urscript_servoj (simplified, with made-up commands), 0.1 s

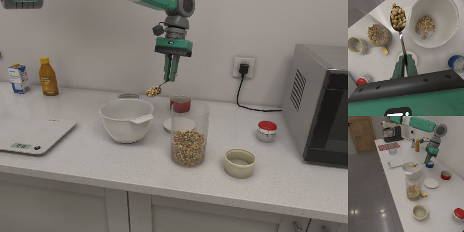R joints 42 100 -104 96 92 -90 -21, 507 -29 206, -7 -29 -96, -96 27 -1, 10. Torso joints 287. Base. Camera 664 -839 471, -15 89 -44, 98 18 3
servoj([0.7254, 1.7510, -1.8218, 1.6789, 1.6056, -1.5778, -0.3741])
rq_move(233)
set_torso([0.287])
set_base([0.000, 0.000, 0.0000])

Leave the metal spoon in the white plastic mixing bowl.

servoj([0.8584, 1.7355, -1.7769, 1.9230, 1.6102, -1.4926, -0.2471])
rq_move(255)
set_torso([0.285])
